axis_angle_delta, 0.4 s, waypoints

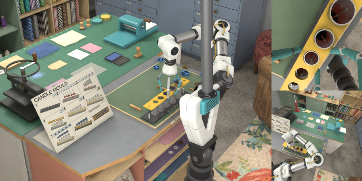R 348 -168 962, -1 0 -100, -100 -3 1, 68, tips 0 -44 199, 32 21 199, -33 21 199. Base. Camera -770 1438 2275, 54 -64 -55, -76 -65 1

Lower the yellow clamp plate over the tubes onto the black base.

position: 0.1 -0.1 -1.1; rotation: 0.37 -0.93 0.01 0.1; gripper: 5.3; thumb: 0.0 0.6 -0.1; index: -0.2 -0.4 -0.1; middle: 0.3 -0.4 -0.1
base: 0.0 0.0 0.0
